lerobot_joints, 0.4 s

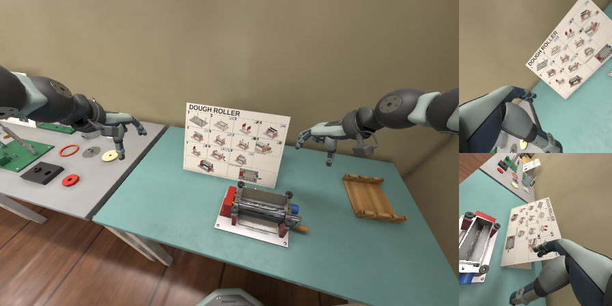R joints 170 6 -22 114 -35 -31 -37, 457 -243 1142, -2 -1 -100, 79 61 -2, 78, tips 12 -6 104, 20 85 105, 5 84 106, -8 34 55. L joints 164 48 41 113 58 -18 -39, 476 253 1173, 0 0 -100, -98 18 0, 81, tips 12 9 104, 20 -88 105, 5 -88 106, -8 -34 55. Torso joints 744. Base. Camera 134 -2 1479, 70 -1 -71, -2 -100 0
{"right_j1.pos": 170.2, "right_j2.pos": 6.1, "right_j3.pos": -22.5, "right_j4.pos": 114.1, "right_j5.pos": -34.7, "right_j6.pos": -30.7, "right_j7.pos": -36.7, "right_grip.pos": 97, "right_thumb_x.pos": 12.1, "right_thumb_y.pos": -6.4, "right_thumb_z.pos": 104.1, "right_index_x.pos": 20.1, "right_index_y.pos": 84.6, "right_index_z.pos": 105.3, "right_middle_x.pos": 5.4, "right_middle_y.pos": 84.2, "right_middle_z.pos": 105.5, "right_ring_x.pos": -8.1, "right_ring_y.pos": 33.6, "right_ring_z.pos": 55.2, "left_j1.pos": 164.2, "left_j2.pos": 47.6, "left_j3.pos": 41.1, "left_j4.pos": 112.7, "left_j5.pos": 57.6, "left_j6.pos": -18.4, "left_j7.pos": -39.0, "left_grip.pos": 100, "left_thumb_x.pos": 12.2, "left_thumb_y.pos": 9.2, "left_thumb_z.pos": 103.6, "left_index_x.pos": 20.1, "left_index_y.pos": -87.9, "left_index_z.pos": 104.5, "left_middle_x.pos": 5.4, "left_middle_y.pos": -88.2, "left_middle_z.pos": 105.8, "left_ring_x.pos": -8.2, "left_ring_y.pos": -33.7, "left_ring_z.pos": 55.1, "t1.pos": 744.0, "forward.pos": 0.0, "left.pos": 0.0, "turn_left.pos": 0.0}

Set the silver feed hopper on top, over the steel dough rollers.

{"right_j1.pos": 170.0, "right_j2.pos": -9.7, "right_j3.pos": -33.0, "right_j4.pos": 115.6, "right_j5.pos": -38.9, "right_j6.pos": -22.8, "right_j7.pos": -11.6, "right_grip.pos": 97, "right_thumb_x.pos": 12.2, "right_thumb_y.pos": -5.8, "right_thumb_z.pos": 104.1, "right_index_x.pos": 20.0, "right_index_y.pos": 84.0, "right_index_z.pos": 105.3, "right_middle_x.pos": 5.4, "right_middle_y.pos": 83.9, "right_middle_z.pos": 105.5, "right_ring_x.pos": -8.1, "right_ring_y.pos": 33.6, "right_ring_z.pos": 55.3, "left_j1.pos": 164.1, "left_j2.pos": 47.6, "left_j3.pos": 41.1, "left_j4.pos": 112.8, "left_j5.pos": 57.6, "left_j6.pos": -18.3, "left_j7.pos": -38.8, "left_grip.pos": 100, "left_thumb_x.pos": 12.3, "left_thumb_y.pos": 9.1, "left_thumb_z.pos": 104.2, "left_index_x.pos": 20.0, "left_index_y.pos": -87.9, "left_index_z.pos": 105.0, "left_middle_x.pos": 5.4, "left_middle_y.pos": -88.1, "left_middle_z.pos": 105.7, "left_ring_x.pos": -8.2, "left_ring_y.pos": -33.8, "left_ring_z.pos": 55.1, "t1.pos": 744.8, "forward.pos": 0.1, "left.pos": 0.1, "turn_left.pos": 0.0}
